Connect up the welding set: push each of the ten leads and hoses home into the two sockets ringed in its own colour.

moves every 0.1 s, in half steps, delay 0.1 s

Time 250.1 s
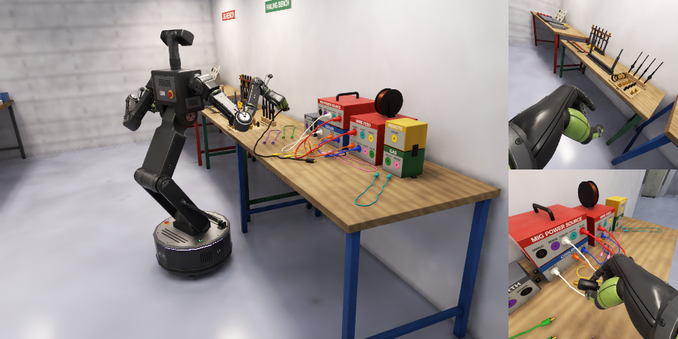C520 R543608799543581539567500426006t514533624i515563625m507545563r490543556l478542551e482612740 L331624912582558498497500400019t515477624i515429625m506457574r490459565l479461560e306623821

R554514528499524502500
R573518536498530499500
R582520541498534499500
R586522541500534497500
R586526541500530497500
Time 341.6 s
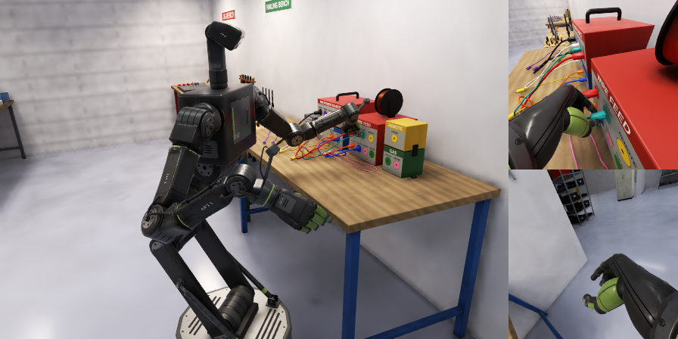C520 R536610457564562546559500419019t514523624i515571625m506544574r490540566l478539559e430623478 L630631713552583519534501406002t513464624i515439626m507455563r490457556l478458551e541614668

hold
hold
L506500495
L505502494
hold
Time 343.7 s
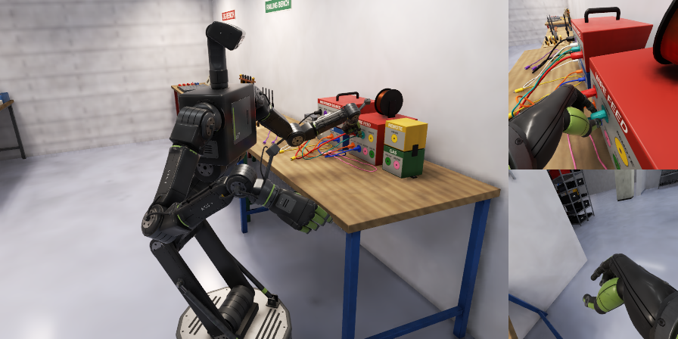C520 R536610457564562546558500419019t514523624i515571625m506544574r490540566l478539559e429623478 L631632713553583519533501406003t515464625i515437626m507455563r490457556l478458551e542615667

Lt499505500i499495500
L498500499t500514499i500490499m500502503r500502503l500502504
Lt501511500i500491499m500501504r500501503l500501503
Lt501507500i500498500m499501509r500502506l501502505
L496496499i500502500m499501507r500501503l500500503
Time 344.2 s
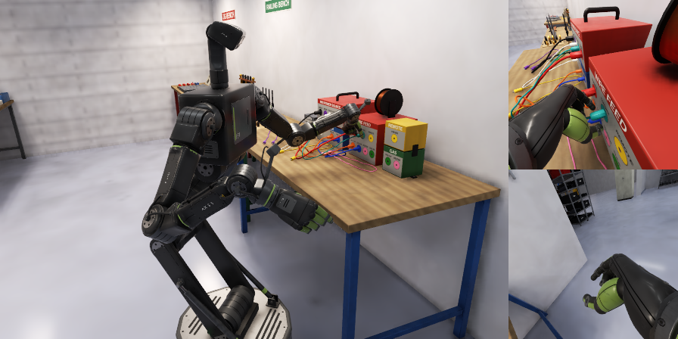C520 R536610457564562546558500419019t514523624i515571625m506544574r490540566l478539559e430623478 L631632713553583519533500405020t514476624i515426625m507456566r490458559l478459554e542615667

L488486496m500500506l500500503
L474476491r500500502l500500502
L449462482e467516518
L431452472500504500500i500501500m500500501r500500502
L449452455499518504500r500500502l501500501
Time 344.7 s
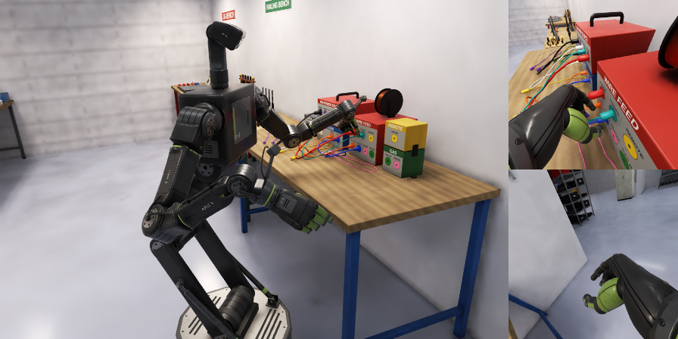C520 R536610457564562546559500419019t514523624i515571625m506544574r490540566l478539559e429622478 L624626710553583519532501405019t515477624i515429625m507457573r490459563l478460558e538617669

L484464438498534509500t500495500i500505500r500501503l501501502
L512478434498550513500
L525490436499560514500t500495500i500505500e493492517
L524500443501566516500t500496500i500505500
L520508450501568516500t500496500i500505500
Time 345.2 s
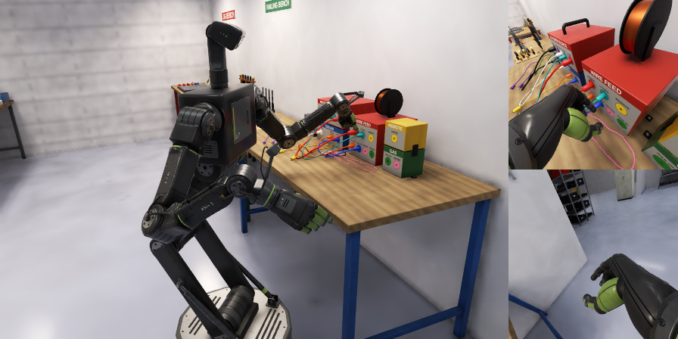C520 R536611457564562546558500419019t514523624i515571625m506544574r490540566l478539559e429622478 L623620693548588497492501400012t515472624i515434625m507457574r490460566l479461560e532618673

L515518456502568514500t500496500i500505500
L510530463505566514500t500496500i501505500
L507538470508566513500t500496500i501505500
L503546475509566512500t500496500
L504554478510566510500t500496499i500505499
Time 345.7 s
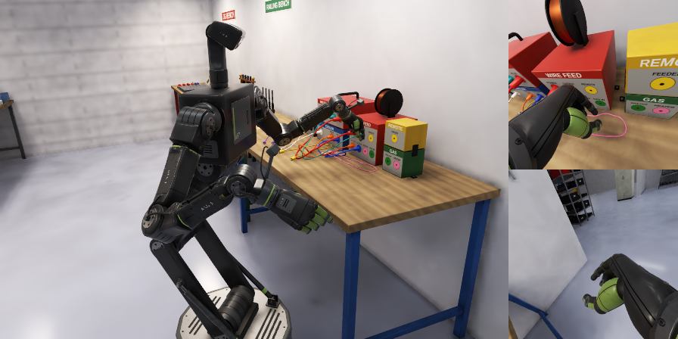C520 R536610457564562546559500419019t514523624i515571625m506544574r490540566l478539559e430622478 L626628682526594478434500425002t515466624i516442626m507457574r490460566l479461560e528617678

L507562480511564508500t501485495i502515494m500500498r500500498l500500498
L515574486511556506500t501494498i501506498m500499500r500500499l500500499
L524584495509544504500t501487495i502511495m500500498r500500498l500499498
L529580504504524501500t501495499i501504499m500500497r500500497l501499497
L528568509t500501501i500499501
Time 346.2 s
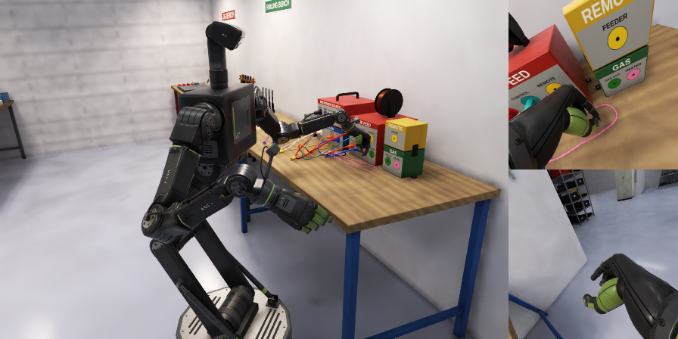C520 R536610458564562546558500419019t514523624i515571625m506544574r490540566l478539559e430622478 L629648678508597477406500466000t515459623i517449624m507456572r490460564l479461558e527615681

L520548507i500498501m500500497r500500497l500500498
L512528504t500504501i499495501m500500504r500500502l500501503
L504512501t500502501i499497501r500500502
Lm500501503
Lm500500501r500500502
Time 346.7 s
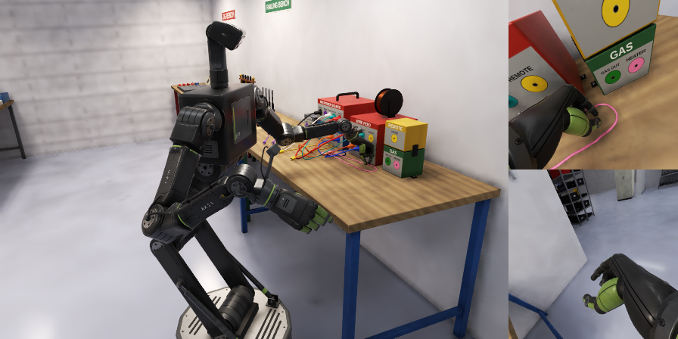C520 R536610457564562546558500419019t514523624i515571625m506544574r490540566l478539559e430622478 L634658680508597477406500466000t515463624i516444626m507457574r490460564l479461559e531616676

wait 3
L499496502
hold
hold
L500496500
hold
hold
L497500500
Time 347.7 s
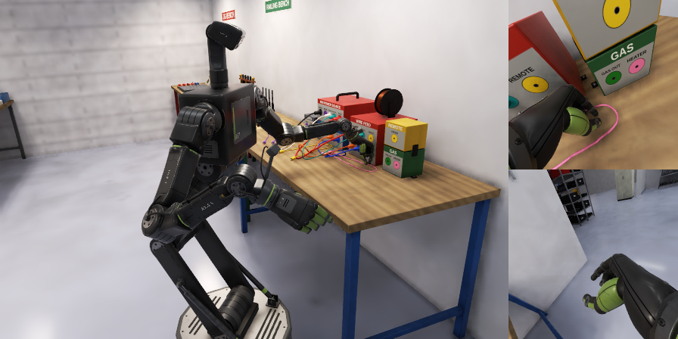C520 R536610457564562546558500419019t514523624i515571625m506544574r490540566l478539559e430622478 L634658680509597477406500466000t515463625i516444626m507457574r491460566l479461559e531616676

L497506500
L498510499
L498510499
L497508500
L497508500
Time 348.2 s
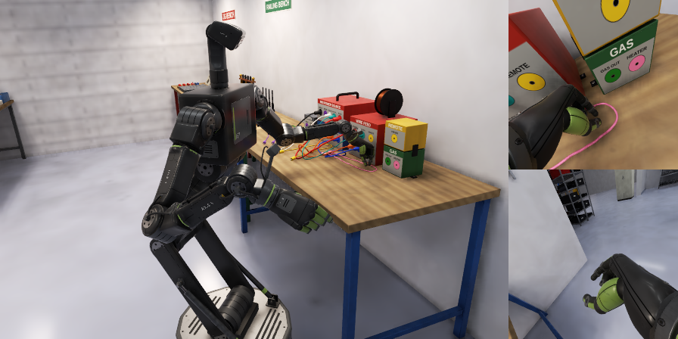C520 R536610457564562546558500419019t514523624i515571625m506544574r490540566l478539559e430622478 L634660680509597477406500466000t515463625i516444626m507457574r491460566l479461559e531616676

L498510499
L498510499
L498508499500500503500
L496508499
L497508500500500500500
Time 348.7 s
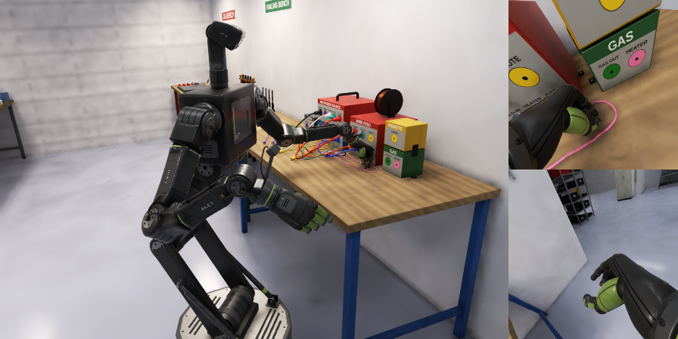C520 R536610457564562546558500419019t514523624i515571625m506544574r490540566l478539559e430622478 L634663680507597477406499466000t515463625i516444626m507457574r491460566l479461559e531617675

L497510500
L498498499
hold
L500498500
hold
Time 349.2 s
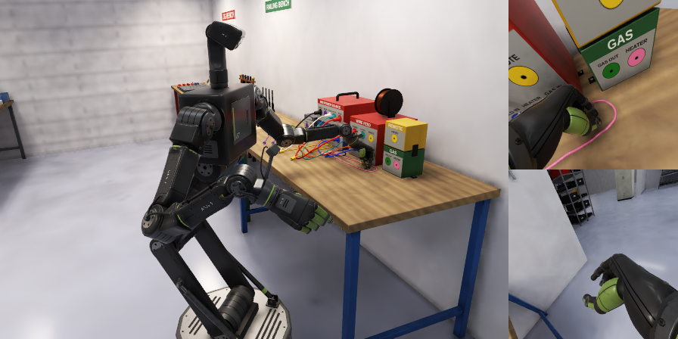C520 R536610457564562546558500419019t514523624i515571625m506544574r490540566l478539559e429622478 L634663680508597477406500466000t515462625i516444626m507457574r491460566l479461559e532617675

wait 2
L500498497
L500498490
L501500478
L503500462
L502500450t500501500
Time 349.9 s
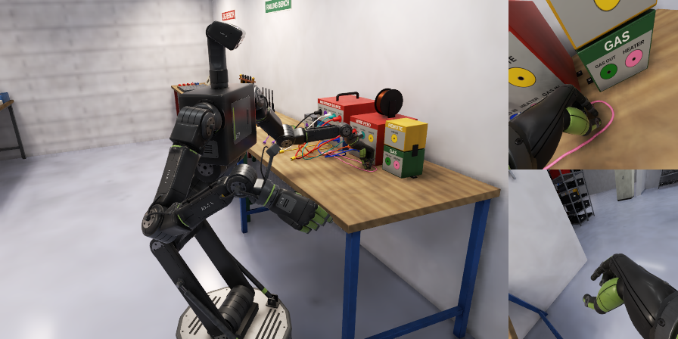C520 R536610458564562546558500419019t514523624i515571625m506544574r490540566l478539559e430622478 L634663678508597477406500466000t515462625i516444626m507457574r491460566l479461559e532618674

L504496441
L504494438t500502500
L501492438
L496490438
L492494437t501500500
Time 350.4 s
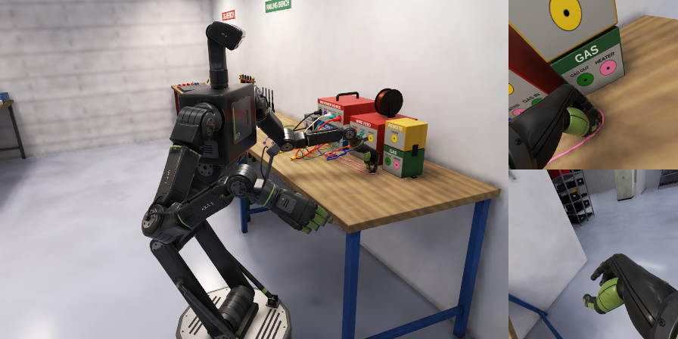C520 R536610457564562546558500419019t514523624i515571625m506544574r490540566l478539559e430622478 L635663662508597477406500466000t514463624i516444626m507457574r491460566l479461559e532621669

L489498437
L486500438
L485500439t500499500
L485500439
L484500438
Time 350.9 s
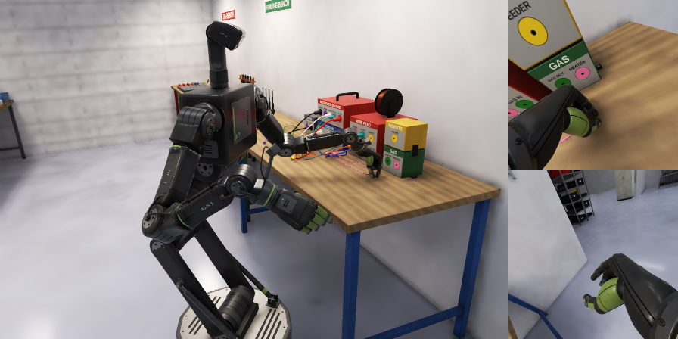C520 R536611457564562546558500419019t514523624i515571625m506544574r490540566l478539559e429622478 L633663645508597478406500466000t515463624i516444626m507457574r491460566l479461559e531626662

L482498440
L482500440
L481500441
L480500440
L478500442
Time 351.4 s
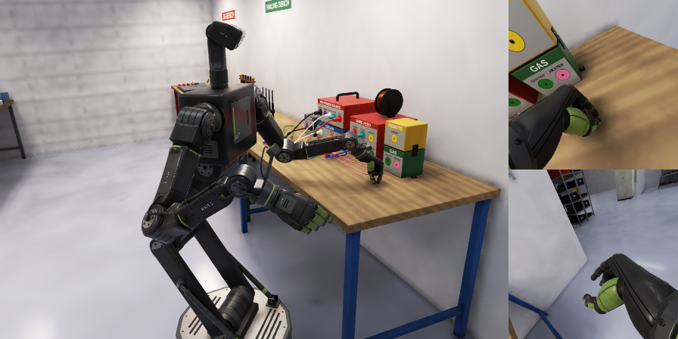C520 R536611457564562546558500419019t514523624i515571625m506544574r490540566l478539559e430622478 L628663629508597477406500466000t515463624i516444626m507457574r491460566l479461559e530630655

L478500442
L477500443
L476500442
L473502443
L473502443t500501500
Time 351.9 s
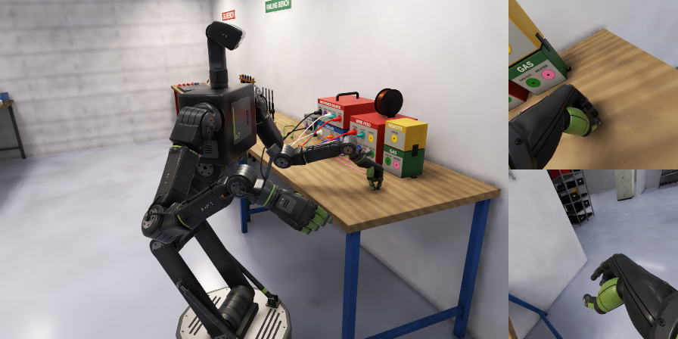C520 R536611457564562546558500419019t514523624i515571625m506544574r490540566l478539559e430622478 L623663612508597477406500466000t515462624i516444626m507457574r491460566l479461559e528634647

L474500444500500500500
L474496444
L473494445
L473494445
L475496447
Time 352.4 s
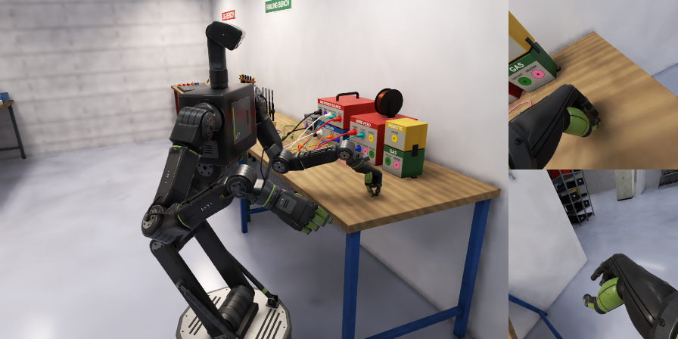C520 R536611457564562546558500419019t514523624i515571625m506544574r490540566l478539559e430622478 L616663597508597478406500466000t515463624i516444626m507457574r491460566l479461559e525637638

L477498451
L479500457
L487500468
L491500478
L494500491
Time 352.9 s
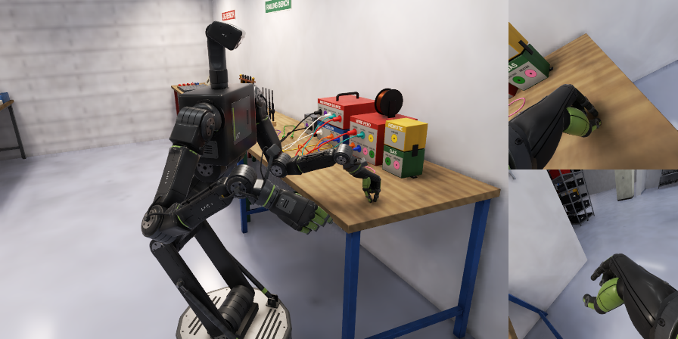C520 R536611457564562546558500419019t514523624i515571625m506544574r490540566l478539559e429622478 L610663584508597478406500466000t515463624i516444626m507457574r491460566l479461559e523638630

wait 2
L499498502
hold
L499498504t500506500i499494500
L503496512e507498515
L509492524e511494526
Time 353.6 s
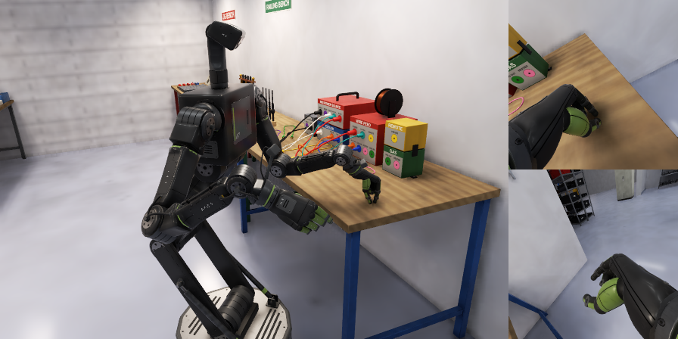C520 R536611457564562546559500419019t514523624i515571625m506544574r490540566l478539559e429622478 L610663582508597478406500466000t515464624i516443626m507457574r491460566l479461559e523638629

L516488539e513494530
L520480547e511494528
L518468546e514492525
L514452538e517488520
L508440526e522488511
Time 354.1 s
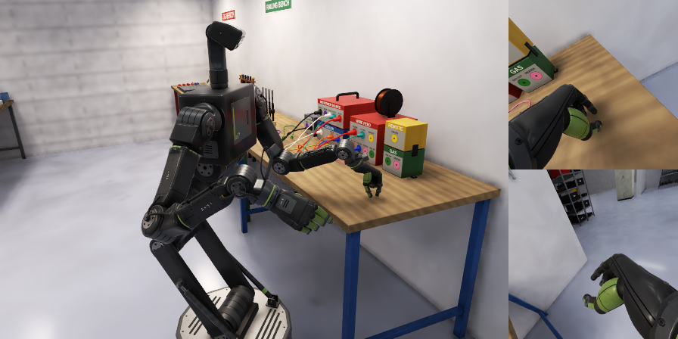C520 R536611457564562546559500419019t514523624i515571625m506544574r490540566l478539559e429622478 L614659592508597477406500466006t515468624i515438626m507457574r491460566l479461559e527636636

L504434515e526488502
L501432508e527486497
L501436506e526484495
L501446506e524486495
L499460504e520490497
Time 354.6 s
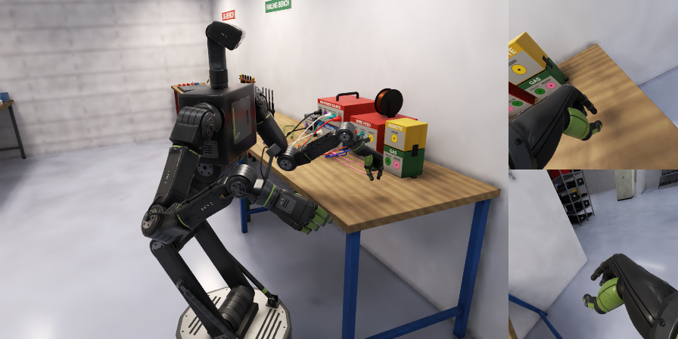C520 R536610457564562546559500419019t514523624i515571625m506544574r490540566l478539559e429622478 L615642596508597477406500466006t515469624i515438626m507457574r491460566l479461559e533633637

L500472503
L500482503
hold
hold
hold
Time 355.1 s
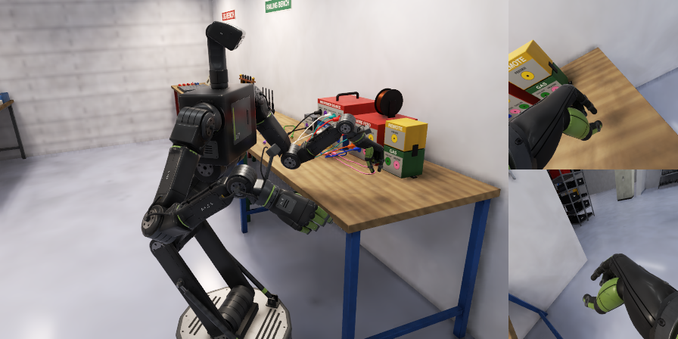C520 R536611457564562546558500419019t514523624i515571625m506544574r490540566l478539559e429623478 L616636596508597478406500466006t515469624i515438626m507457574r491460566l479461559e536631636

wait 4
L499498519t500509500i500491499
L499498539501498498500t500521500i500479499
L499496569503498500500t500520500i500479500
L500496594504498501500
L500494614506498502500
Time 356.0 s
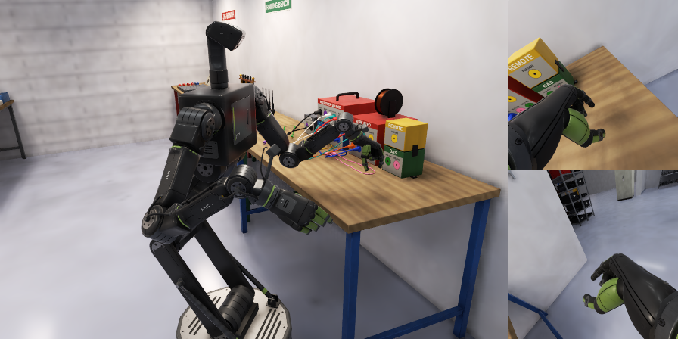C520 R536611457564562546559500419019t514523624i515571625m506544574r490540566l478539559e429623478 L616635607508597479406500465035t515487624i515418625m507457574r491460566l479461559e535631641

L500494622505498504500
L499494626505498504500
L501494627506498502500
L499494626
L499494626504500501500
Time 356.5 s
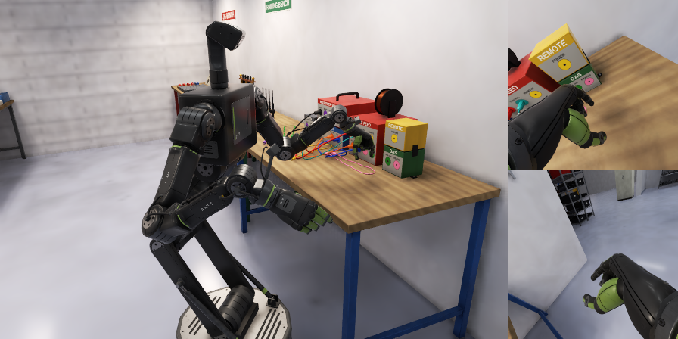C520 R536611457564562546559500419019t514523624i515571625m506544574r490540566l478539559e430623478 L616634640506599484407500464039t515490624i515416625m507457574r491460566l479461559e530628659

L498494623506498502500
L499492616506498502500
L499494599506498502500
L499494579
L500496554504498501500
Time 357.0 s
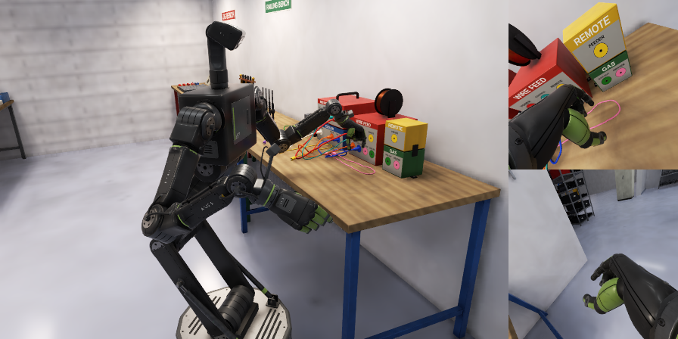C520 R536610458564562546559500419019t514523624i515571625m506544574r490540566l478539559e430623478 L616633670505599488407500463039t515490624i515416625m507457574r491460566l479461559e525623673

L499496532
L498498513
hold
hold
hold
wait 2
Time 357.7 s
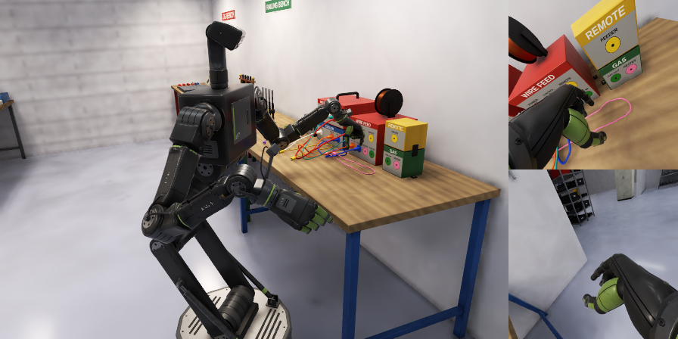C520 R536610457564562546558500419019t514523624i515571625m506544574r490540566l478539559e430623478 L616633676504599490407500462039t515490624i515416625m507457574r491460566l479461559e524621676

L498498499
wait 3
Lt501503501i500497501
Lt500509501i499490501
Lt500516500i500484499
Lt500518498i500484497
Li501489498
hold
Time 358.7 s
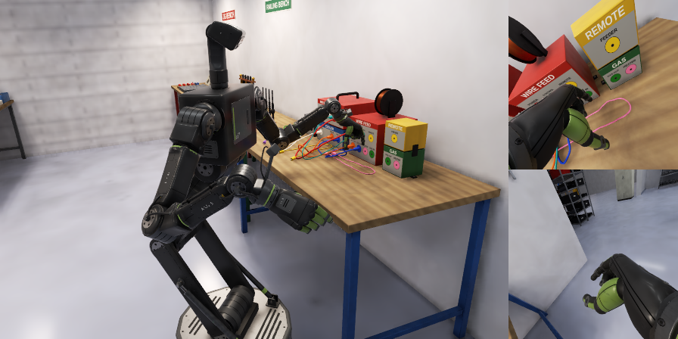C520 R536610457564562546558500419019t514523624i515571625m506544574r490540566l478539559e430623478 L616633676504599490407500462063t515506625i515400625m507457574r491460566l479461559e524621676

hold
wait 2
Lt500498501i499502501
L498498499t500485501i499517499
L498500499t500484501i499516500
L500502500t500488500i500511498
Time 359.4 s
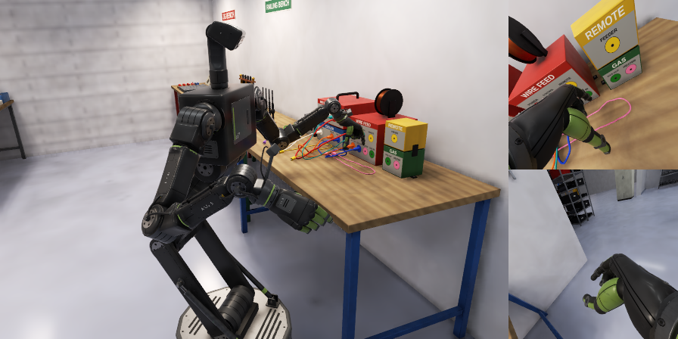C520 R536610457564562546558500419019t514523624i515571625m506544574r490540566l478539559e430623478 L616633676504599490407500462059t515505624i515406625m507457574r491460566l479461559e524621676

L500504500t500495500i501511487
L500506500i501512484
L498510499t500501497i501510486
L500512497t501495493i502509494
L501514498t501489485i501509499
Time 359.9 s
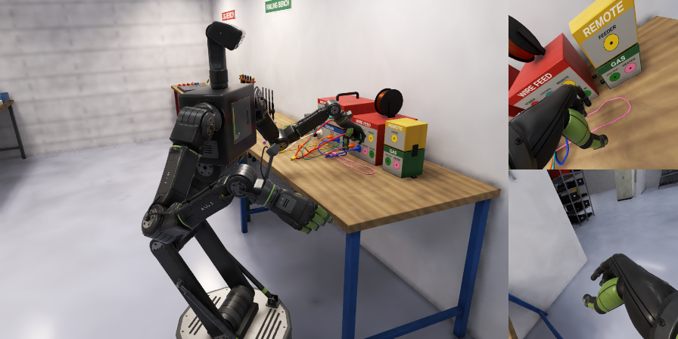C520 R536610457564562546558500419019t514523624i515571625m506544574r490540566l478539559e430623478 L616636676504599490407500462041t515496624i516424608m507457574r491460566l479461559e524622675

L501516498t500489484i501511500
L501518498t500491488i500505500
L501522498t501491495i501504500
L502524497t501489498i500502500
L502526497t501489500
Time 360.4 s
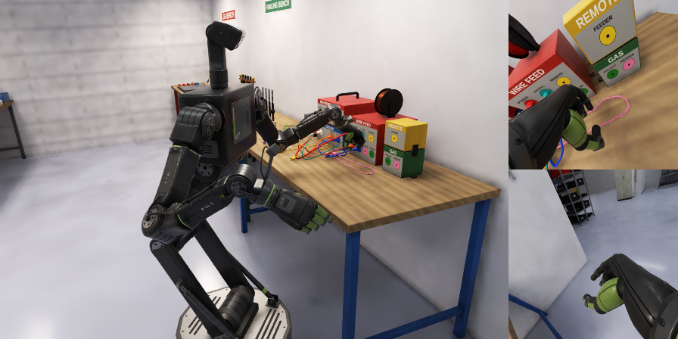C520 R536610457564562546558500419019t514523624i515571625m506544574r490540566l478539559e430623478 L617641676504599490407500462018t516479607i518435608m507457574r491460566l479461559e522624674

L504526498t500499500i500503499
L504530498502502501500t500497498i501508496m500500498r499499498l500499499
L502534497t501499500i500500501m499500500r500500501l500500501
L502536497t501497500i500497501r500500501l500500501
L504536498t501497499i500500501r500500501l500501500
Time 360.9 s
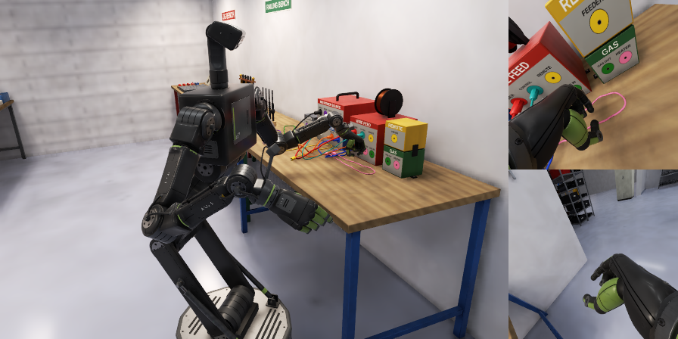C520 R536610457564562546558500419019t514523624i515571625m506544574r490540566l478539559e430623478 L618650675504599490407500463008t517471606i518439607m506457573r490460565l479461559e521625672

L504534498t500499500i500498500m500500501l501500500
L502532497l501500500
L502524497l500499500
L501512498
L500504500
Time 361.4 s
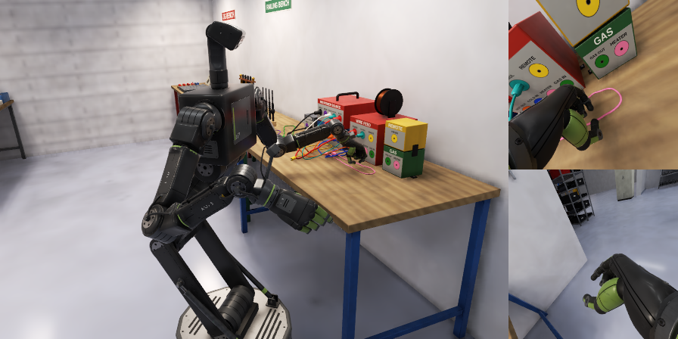C520 R536610457564562546558500419019t514523624i515571625m506544574r490540566l478539559e430623478 L619658674504599490407500463008t518470606i518436608m506457575r490460566l479461559e520628669

hold
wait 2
L500498500
L502502497
L503504492
L504504491
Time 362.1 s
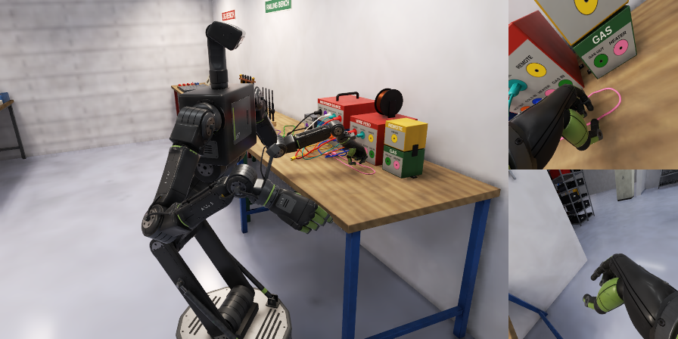C520 R536610457564562546558500419019t514523624i515571625m506544574r490540566l478539559e430623478 L619660674504599491407500463009t518470606i518436608m506457575r490460566l479460559e521628669

L506502492
L506502492
L504504491
L504506491
L505506494
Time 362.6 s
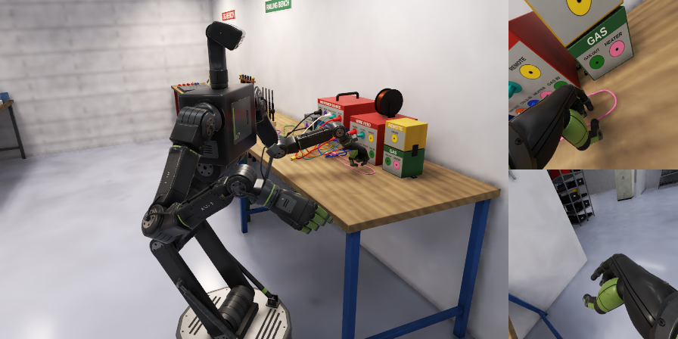C520 R536610457564562546558500419019t514523624i515571625m506544574r490540566l478539559e430623478 L621661671504599490407500463009t518470606i518436608m506457575r490460566l479460559e522628667

L504504495
L502504494
L502506494
L504508495
L502508497
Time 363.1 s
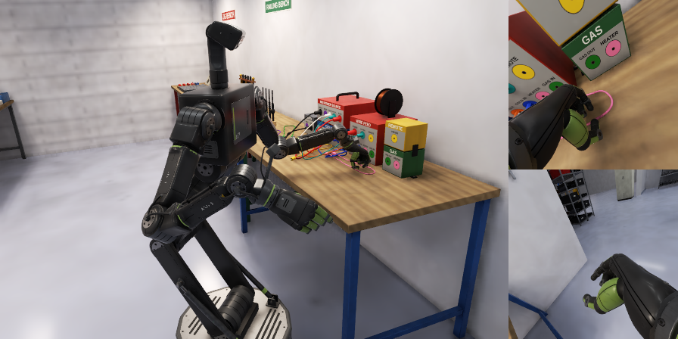C520 R536610457564562546558500419019t514523624i515571625m506544574r490540566l478539559e430623478 L622663670504599491407500463009t518470606i518436608m506457575r490460566l479460559e523629666

L502508497
L500508497
L498510499
L497510500
L499510502
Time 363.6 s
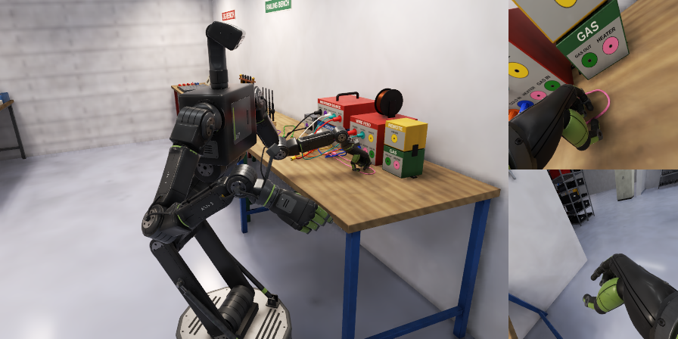C520 R536610457564562546558500419019t514523624i515571625m506544574r490540566l478539559e430623478 L623666669504599490407500463009t518470606i518436608m506457575r490460566l479460559e523629665

L500510500
L498510499
L497508500
L499510502
L499498502
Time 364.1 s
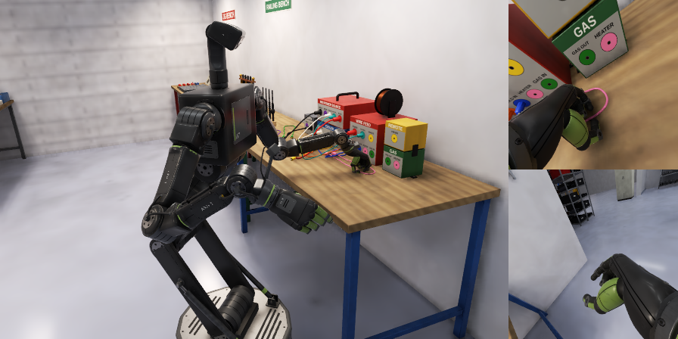C520 R536610457564562546558500419019t514523624i515571625m506544574r490540566l478539559e430623478 L623668669504599491407500463008t518470606i518436607m506457575r490460566l479460559e523629664

Lt500500501i499500501
hold
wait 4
L497502500
hold
L497504500
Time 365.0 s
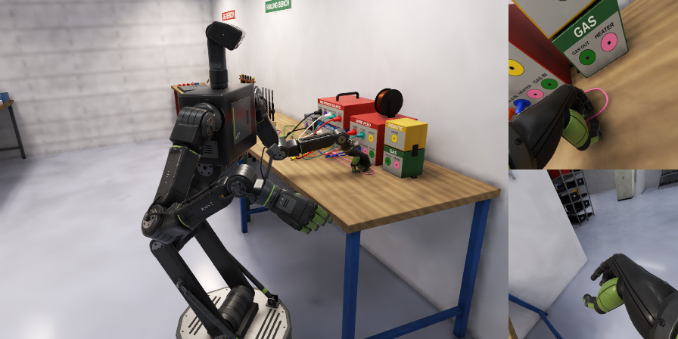C520 R536610457564562546558500419019t514523624i515571625m506544574r490540566l478539559e430623478 L623668669504599491407500463008t518470606i518436608m506457575r490460566l479460559e523629664

hold
hold
Lt500495500i501505500
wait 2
Li500505500
hold
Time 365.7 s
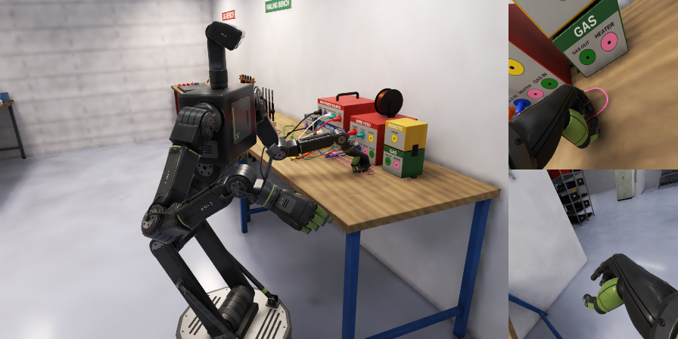C520 R536610457564562546559500419019t514523624i515571625m506544574r490540566l478539559e430623478 L623668669504599491407500463001t518465606i519441607m506457575r490460566l479460559e523629664

Lt500503501i500504501
Li501504501
Lt500504500i501504500
Lt500499500i500501500
Lt500495498i500502498m500500498r500500499l500500499
